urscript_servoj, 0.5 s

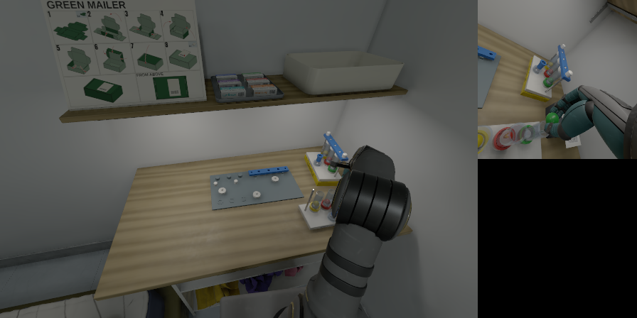R joints 25 24 -16 93 16 28 -13, 485 -319 181, 0 0 -100, 80 -60 0, 18, tips 12 23 104, 18 53 106, 4 54 105. Torso joints 527. Base. Camera 24 149 710, 76 -8 -64, -10 -99 0
servoj([0.4422, 0.4120, -0.2870, 1.6306, 0.2792, 0.4843, -0.2270])
rq_move(198)
set_thumb([0.012, 0.023, 0.104])
set_index([0.018, 0.053, 0.106])
set_middle([0.004, 0.054, 0.105])
set_torso([0.527])
set_base([0.000, 0.000, 0.0000])

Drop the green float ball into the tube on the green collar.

servoj([0.4706, 0.4735, -0.2885, 1.6345, 0.3013, 0.4185, -0.2214])
rq_move(246)
set_thumb([0.014, 0.032, 0.103])
set_index([0.017, 0.046, 0.104])
set_middle([0.003, 0.051, 0.104])
set_base([0.000, 0.000, -0.0001])
